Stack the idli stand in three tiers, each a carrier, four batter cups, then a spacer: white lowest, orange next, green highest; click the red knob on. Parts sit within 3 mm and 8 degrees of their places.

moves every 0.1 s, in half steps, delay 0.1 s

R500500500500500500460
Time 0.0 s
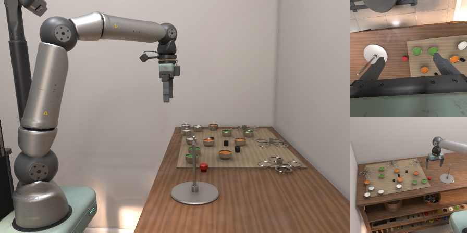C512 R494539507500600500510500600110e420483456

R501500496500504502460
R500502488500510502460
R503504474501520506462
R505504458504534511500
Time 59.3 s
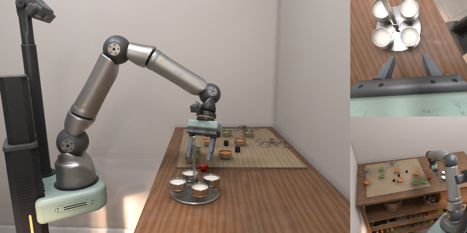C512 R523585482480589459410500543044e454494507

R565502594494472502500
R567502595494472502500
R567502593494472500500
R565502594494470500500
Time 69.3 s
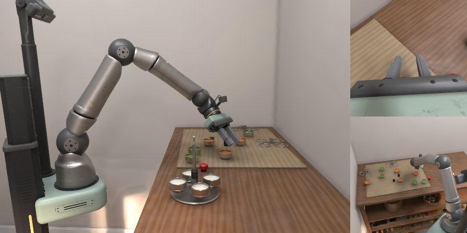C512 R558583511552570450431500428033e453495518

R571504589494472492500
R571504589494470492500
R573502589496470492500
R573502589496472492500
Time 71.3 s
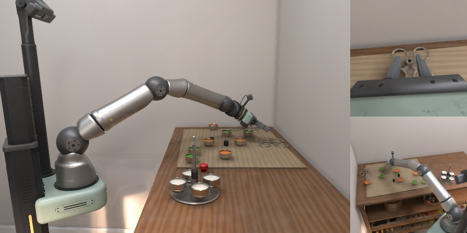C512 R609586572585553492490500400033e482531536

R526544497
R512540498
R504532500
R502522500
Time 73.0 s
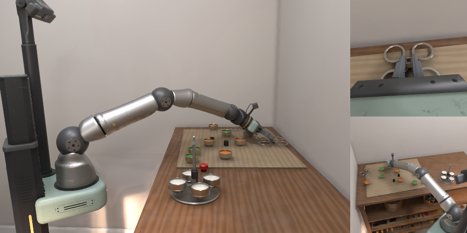C512 R614594571584553490488500401015e486542538

R466442453500522500500e474438493
R448448436500532500500e464428495
R441456424500538500500e464434495
R439464420500540500500
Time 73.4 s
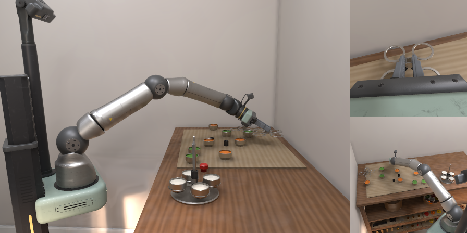C512 R605582559581553474469500405015e481529535

R437468420500540500500
R437468422500540502500
R437466420500540502500
R437466420500540500500
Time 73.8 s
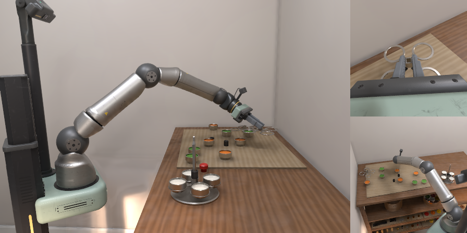C512 R591574542569553451442500418015e473517534

R437466420500540500500
R437468422500540500500
R437468420500540500500
R437468422500540502500
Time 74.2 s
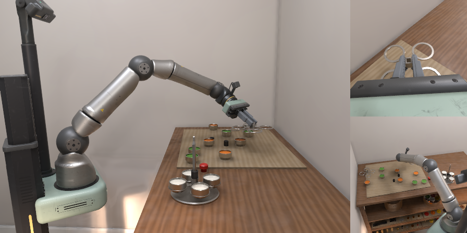C512 R577567524552553433421501439015e468509531

R437468422498542502500
R437468422498540500500
R437466422500540500500
R435466420500540500500
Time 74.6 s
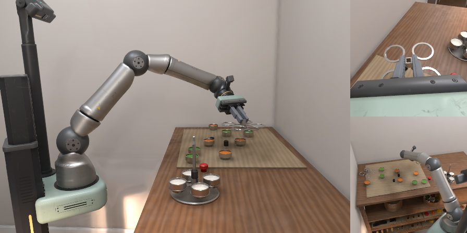C512 R561559504526553419405500470015e463503526

R437468422500540502500
R437468424500540500500
R437470424500540500500
R433474421500540500500
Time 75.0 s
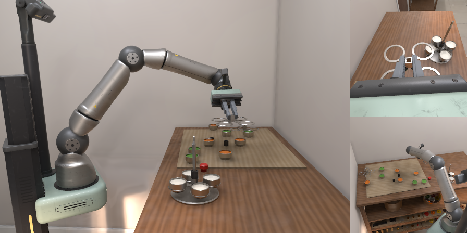C512 R549552489504553415400500495015e460500523

R433478425500540500500
R431482425500542500500e495492468
R431492427500542502500e497494466
R431498429500540502500
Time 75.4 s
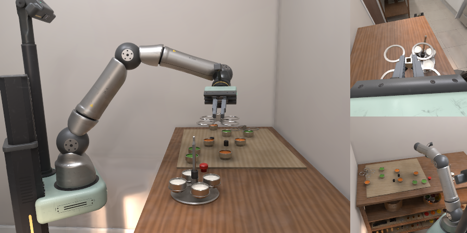C512 R533548472477553418404500527015e458498516

R436506442500536500500
R446512452500530500500
R461512467498520500500
R477510481500512500500
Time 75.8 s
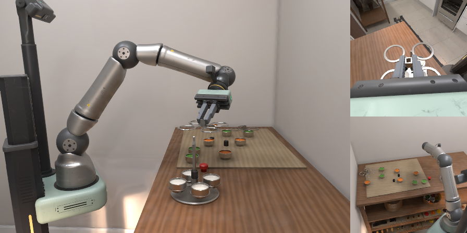C512 R520550460457553427414500550015e458497510

R490504492500506500500
hold
hold
hold
hold
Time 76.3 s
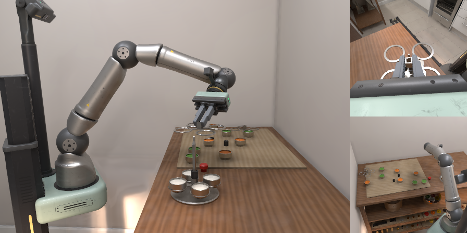C512 R518551458455553428416500554015e458496509

R492500490
R485500475
R477500463
R475502463
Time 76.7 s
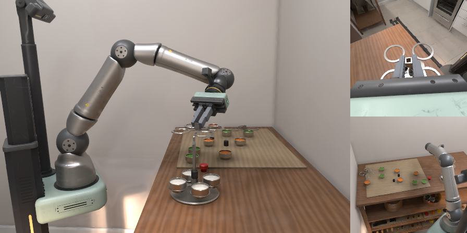C512 R516551454455553428416500554015e456496509

R483508475
R494514492
R500516500
R500518500
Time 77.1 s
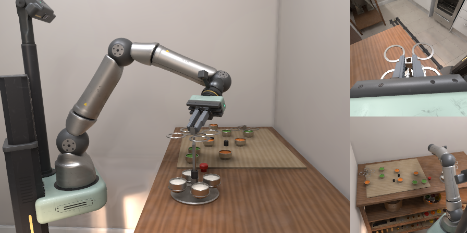C512 R513553450455553428416500554015e454494507

R500524500
R500530500
R502534500
R502540500
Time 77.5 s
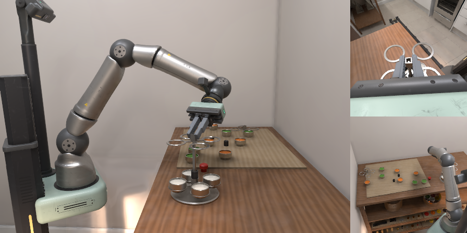C512 R513559450455553428416500554015e456495507

R500556502
R500572502
R500570500
R500558500
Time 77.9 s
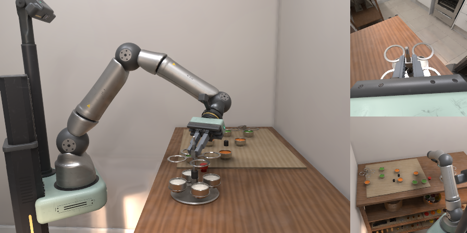C512 R513573450454553428416500554015e460498507

R500540500
R500526500500500500512
R500512500
hold
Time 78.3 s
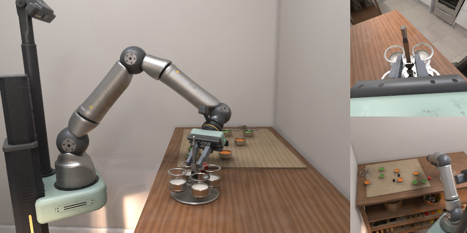C512 R513581450454553428416500554027e464502508

hold
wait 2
R506490510
R511480522
R520474549502498500500
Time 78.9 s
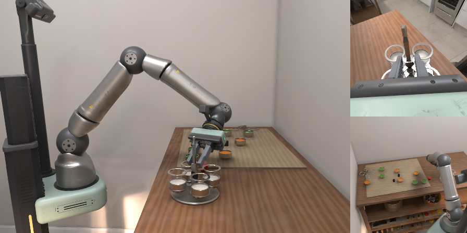C512 R514580451454553428416500554027e464502508

R527472575504494498540
R528482597506488496540
R526496613510484494530
R526506619510484494500
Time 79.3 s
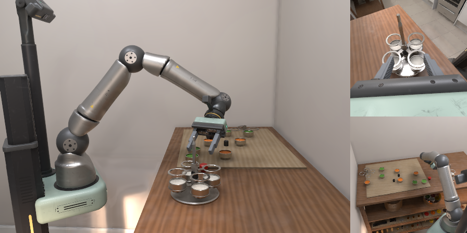C512 R519575470461557428412500548068e463500513

R524510619510484494500
R522512619512482494500
R522510619512482496500
R524510621512482496500
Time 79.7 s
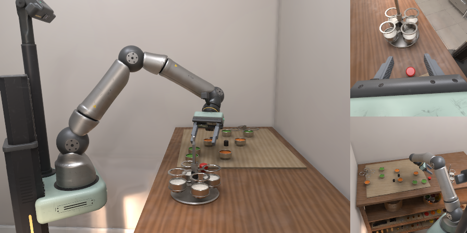C512 R524577497473564428406500535068e460500521

R524512619512482496500
R522510619512482496500
R524510619512482496500
R522512621512484498500
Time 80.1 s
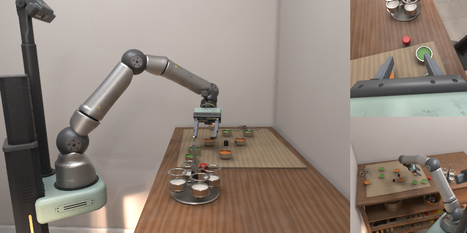C512 R530579524485571432402500522068e461503530

R522512619512484498500
R524510619512482498500
R522510617512482498500
R520510609512484498500
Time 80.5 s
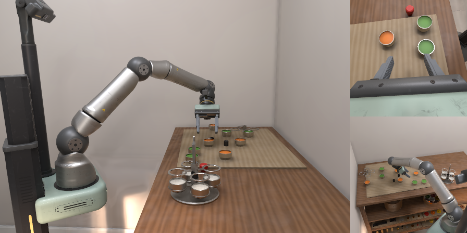C512 R535581551494577437400500509068e465510539

R517508593510486498500
R512506564508490500500
R509504538504494500500
R505502514
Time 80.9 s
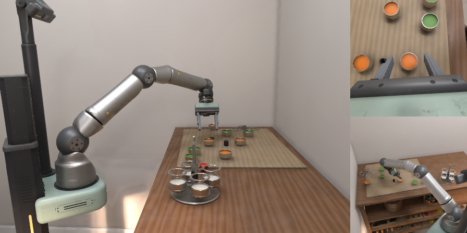C512 R538583569500582442400500500068e467519548

hold
R500500500
hold
R500502498
R498512490
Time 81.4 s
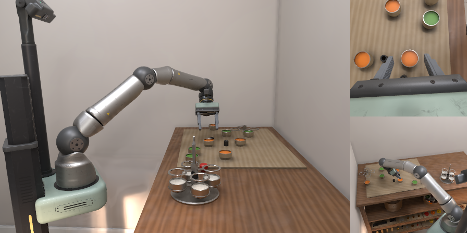C512 R538583570500582442400500499068e468520549

R499526484
R499544486
R500556490
R500548494
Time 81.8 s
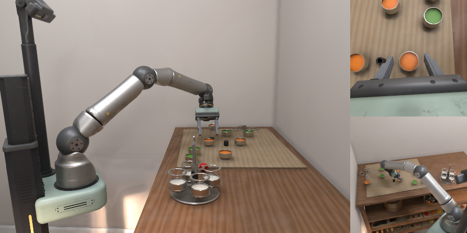C512 R538592567500582442400500499068e469520548

R500532498
R500516500
hold
hold
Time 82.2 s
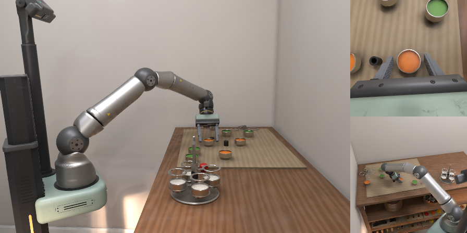C512 R538597567500582442400500499068e469522548

R500498500502500500475
R500500500
hold
hold
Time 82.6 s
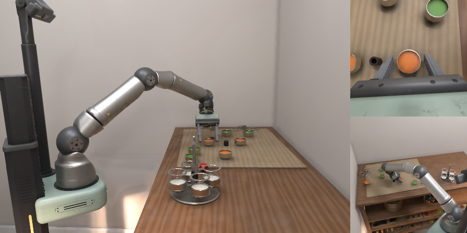C512 R538597567500582443400500499068e469521548

hold
hold
hold
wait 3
R500488500
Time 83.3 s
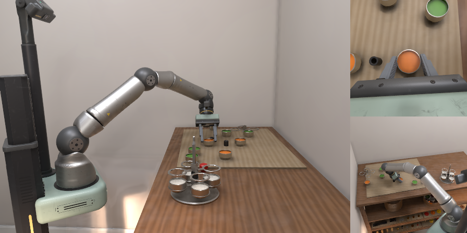C512 R538597567500582443400500499051e469521548

R500474498
R497458486
R491450468
R482452437e476444453
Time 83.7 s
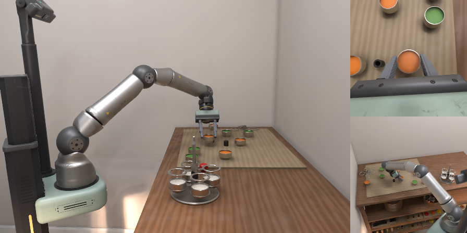C512 R538590565500582443400500499051e468519547

R475462409
R472472393
R470478389
R470482387
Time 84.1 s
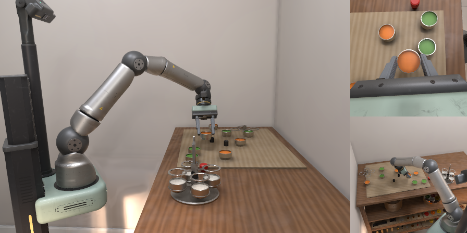C512 R532583544501582443400500499051e461505535

R470482387
R472482389498500500500
R470484389
R470484387
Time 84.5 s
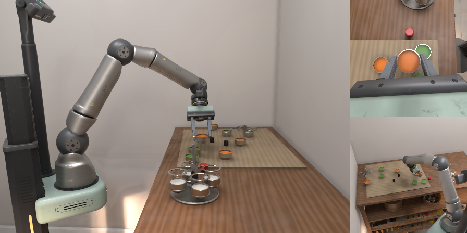C512 R525579519501582443400500499051e450494522

R470482387
R470482389
R470482387
R472484387
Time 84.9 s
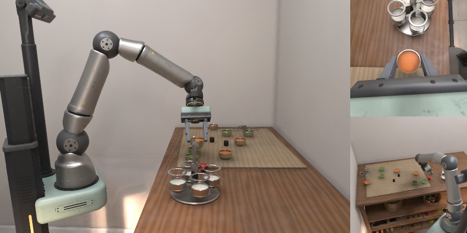C512 R519575493501582443400500499051e440487513

R472484391
R474484403
R479486417
R486492443
